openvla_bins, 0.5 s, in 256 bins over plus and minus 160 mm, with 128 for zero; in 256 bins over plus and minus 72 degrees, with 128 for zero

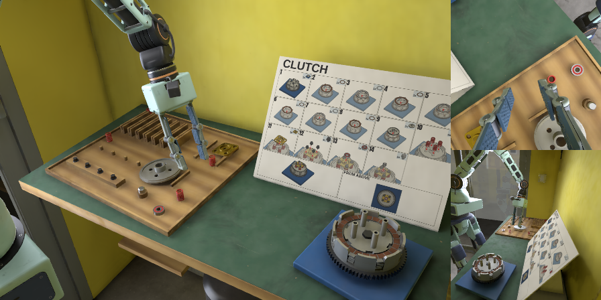R -77 12 918, 29 91 31, -80 40 -44, 46. Base. Camera 610, -6 -84 -54

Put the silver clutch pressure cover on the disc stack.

66 120 177 145 124 140 85 128 128 128
